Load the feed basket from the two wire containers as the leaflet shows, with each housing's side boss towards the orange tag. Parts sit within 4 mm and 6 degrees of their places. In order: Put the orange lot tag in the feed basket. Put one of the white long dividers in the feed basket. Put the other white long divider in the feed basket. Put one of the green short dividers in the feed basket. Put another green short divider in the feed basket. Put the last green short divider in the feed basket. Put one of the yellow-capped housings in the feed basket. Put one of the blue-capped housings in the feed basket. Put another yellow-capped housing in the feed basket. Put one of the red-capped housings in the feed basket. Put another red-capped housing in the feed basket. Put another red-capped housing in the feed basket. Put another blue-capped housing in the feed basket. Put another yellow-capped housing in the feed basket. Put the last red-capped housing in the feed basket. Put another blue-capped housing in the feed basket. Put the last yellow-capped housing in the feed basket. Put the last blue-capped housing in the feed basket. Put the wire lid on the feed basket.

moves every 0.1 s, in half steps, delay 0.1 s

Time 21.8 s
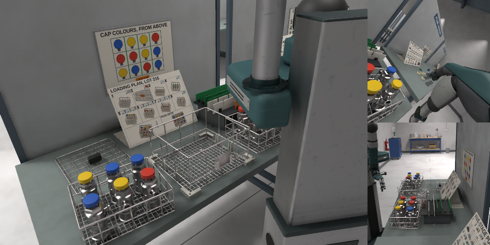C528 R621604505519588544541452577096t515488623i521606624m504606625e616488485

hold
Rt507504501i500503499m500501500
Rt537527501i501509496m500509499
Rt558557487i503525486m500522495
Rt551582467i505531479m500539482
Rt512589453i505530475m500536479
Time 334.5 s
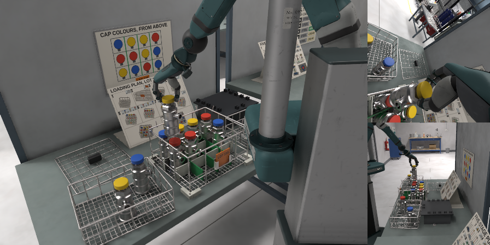C528 R491589473508597522406500534037t515520624i524573626m506570625e563472419

R588498567500524498500t500523495m501491497
R590496568500524498500
R587498565500524498500
R577498556500522500500
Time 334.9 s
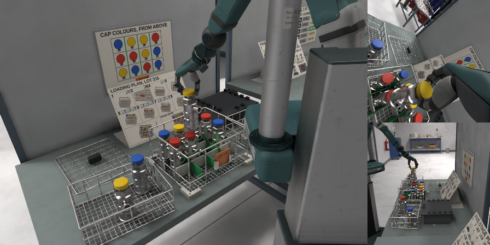C528 R509589486512597520414500550037t514519624i524572626m507570625e569471422

R561498546500518500500
R540496531500510498500
R522498518500504498500
Rt503523494
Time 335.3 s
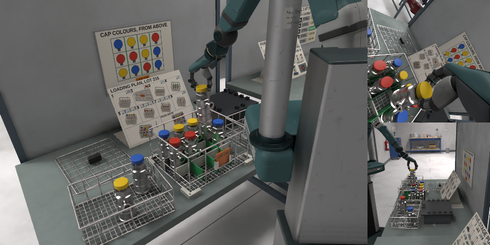C528 R518589493514597519418500558037t514519624i524572626m507570625e572471423

hold
R502496500
hold
hold
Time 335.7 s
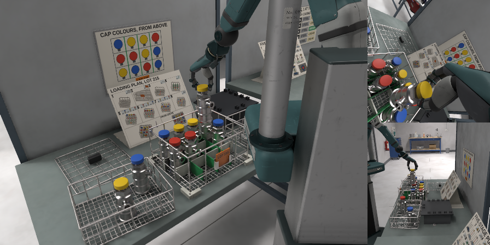C528 R518589493514597519418500558037t515519624i524572626m507570625e572471423

hold
hold
R502506500500504502500
R503520503499506504500
R503544505499506504500
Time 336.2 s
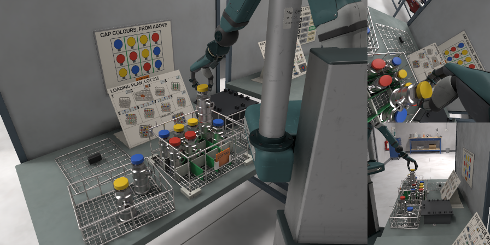C528 R519590493513597518419500559037t515519624i524572626m507570625e571471425

R501564502
R502580500500502502500
R500586500
R500588500500500500500
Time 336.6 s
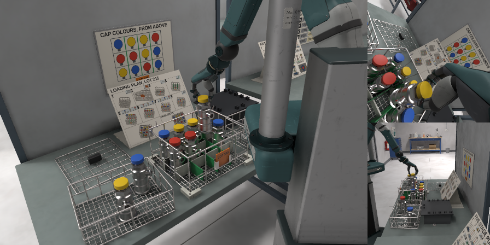C528 R519606494512598517421499562037t515519624i524572626m507570625e563479436

R500586498
R500580498
R500570498
R500556498
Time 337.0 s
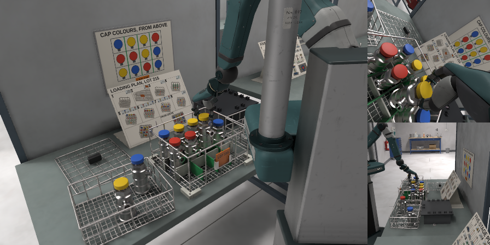C528 R519625494512598517421499561037t515519624i524572626m507570625e554491447

R500540498
R500526498
R500518498
R500510500
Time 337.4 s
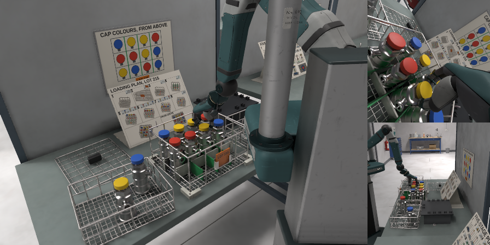C528 R519633494512598517421499561037t515519624i524572626m507570625e551497452

hold
Rt503523494m499491497
hold
hold
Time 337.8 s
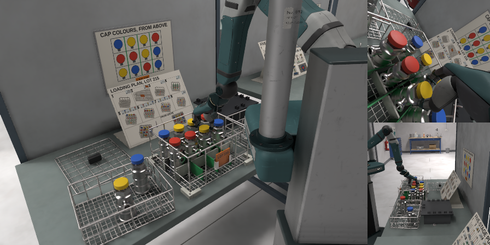C528 R519634494512598517421499561037t515519624i524572626m506570625e551497452

R500502500t502512498i499493499m500495499
Rt499500500i501500500m501500500
Rt500498500i500502500m501502500
Rt500496500i500504500m500504500
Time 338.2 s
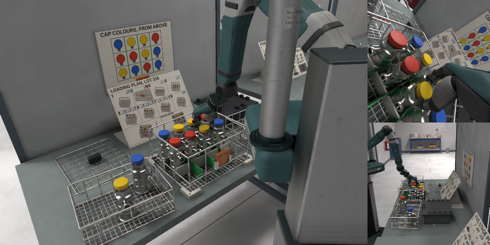C528 R519634494512598518421499561040t514517624i524573626m507571625e551497452

Rt501491500i499511500m500512500
Rt501490500m500513500
Rt501495500m500509500
Rt500499500
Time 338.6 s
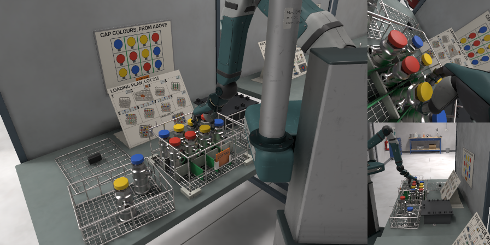C528 R519635494512598517421499561060t515508624i524584626m507583625e551497452

Rt500502500i500500499
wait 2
R500498500
R500492500
R500486498
R500478498
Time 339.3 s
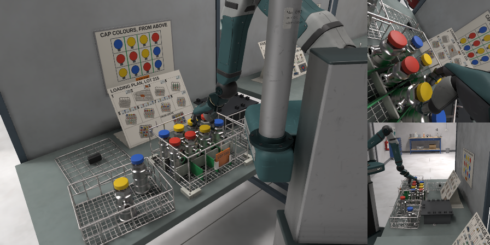C528 R519633494512598517421499561059t515510624i524584625m507584625e551496451

R500472500
R502464500
R502456500
R511452505498506501500
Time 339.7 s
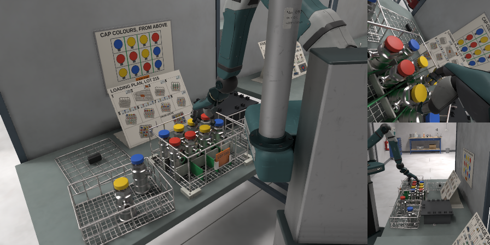C528 R519627494512598518421499561059t515510624i524584625m507584625e555490447

R524452510497514503500
R545462517494524507500
R570476526493536511500
R587490532490544514500
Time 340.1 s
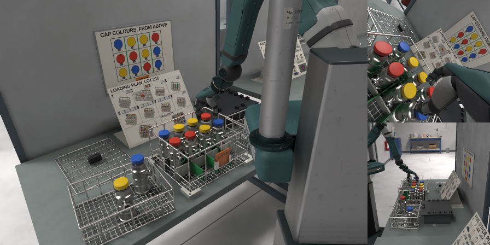C528 R526618496510599513430498571059t515510624i524584625m507584625e563484444

R596496536490548516500
R602498538492550516500
R604498538494552517500
R604498538494552517500
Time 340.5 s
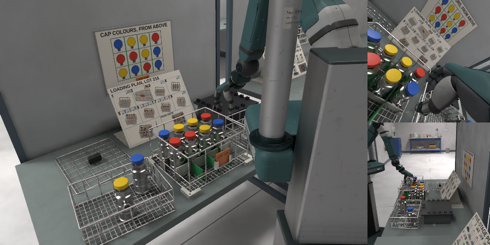C528 R543617502501600505457496590059t515510624i524584625m507584625e570483446

R604500538494552517500
R604500536496552517500
R605502534498550518500
R595512532498546516500
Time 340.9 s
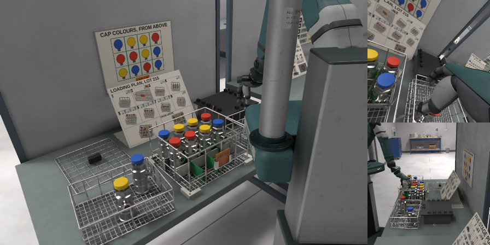C528 R563616509488599502495498600059t515510624i524584625m507584625e581483450

R578526526499536512500
R557538518500524508500
R533546510499514504500
R516540504
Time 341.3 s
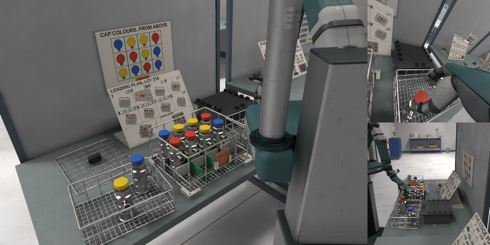C528 R580623515479598505524500597059t515510624i524584625m507584625e589489458

R508524502
R504510499
R502504499
hold
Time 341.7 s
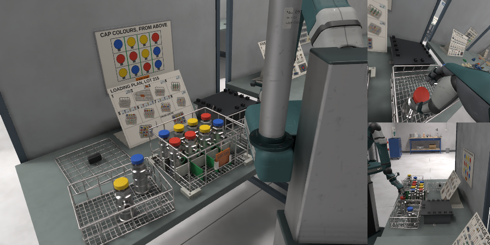C528 R581627515479598505525500597059t515510624i524584625m507584625e589492460

hold
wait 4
R500504500t500505500i500494500m500495500
R500510500
R502518500t500505500m500495500
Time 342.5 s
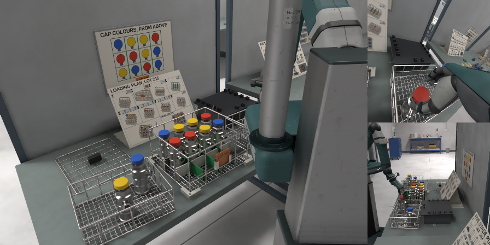C528 R581628515479598505525500597057t515510624i524583625m507583625e589492461

R502522500t500504500i500496500m500495500
R502524500t500504500i500496500m500495500
R502522500t500504500i500496500m500495500
R500516498t500504500i500496500m500495500
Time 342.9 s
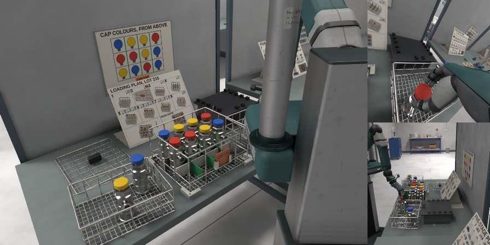C528 R581632515479598505525500597045t515516624i524576625m506576625e589496464

R500508498t500504500i500501500m500495500
R500504498t500501500i500500501m500499500
R500504500500502500500t500505499i500498500m500498499
R500502500t500508499i500496500m500496499
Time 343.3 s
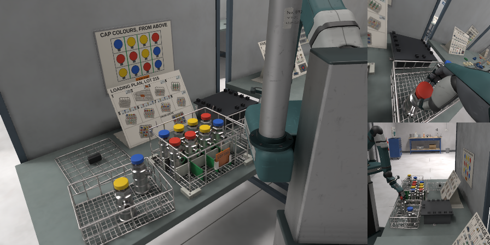C528 R581634515479598505525500597041t515518625i524575625m506573626e589498465

R500500500500500500500t500505499i500498499m500497499
Rt500506499i500497499m500496499
hold
R500500500500496498500
R498500500500490494500
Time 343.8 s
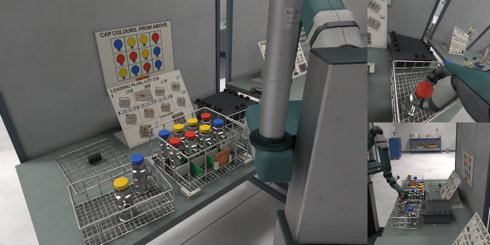C528 R581635515479598505525500597040t515519624i524574625m507573625e589498466

R498500501497482487500
R496500501496476483500
R496498501499472481500
R496498501499472479500
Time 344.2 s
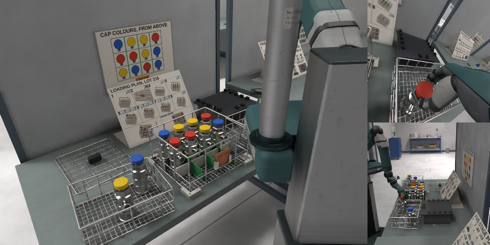C528 R581635515487599502513500599039t515519624i524574625m507572625e589497465

R494500500499472481500
R494500500500476484500
R496500501501484488500
R498500500501492494500
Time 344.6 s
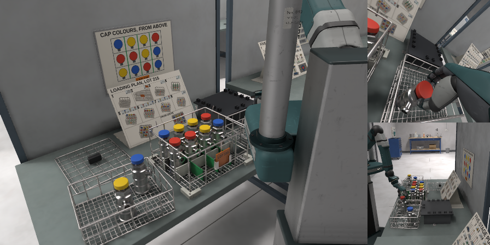C528 R581635515502600500491500600039t515519624i524575625m506572625e587497465

R498500500500496498500
Rt501506499i499496500
R500500500
hold
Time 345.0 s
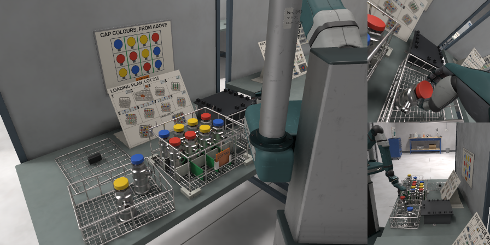C528 R581635515504600501489500599038t516520624i524574625m506571625e587497465

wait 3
Rt501509499i499495499m500496499
Rt501515498i499492499m500493498
Rt501516497
Rt501516497i499491499m500493498
R500496500
R500492500
R500480500t501517496i499490498m500492497
R502464500t501519496i499489498m500491497
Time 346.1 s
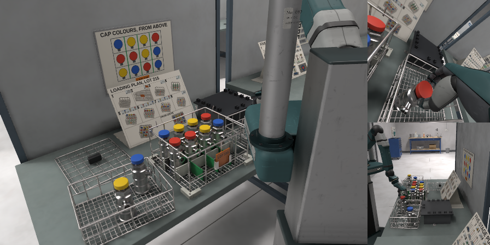C528 R580633516504600501489500599037t515520624i524574626m507571625e587495463

R502444500t502522495i499488497m499490497
R500426500
R500414500t502523494
R500410498
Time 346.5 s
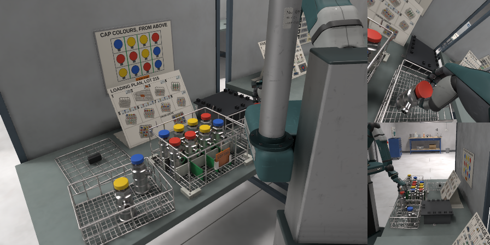C528 R581621516504600501489500599036t515520624i524574625m506570625e588488456

R500406500
R498406500
R493408496
R484416490500496500500
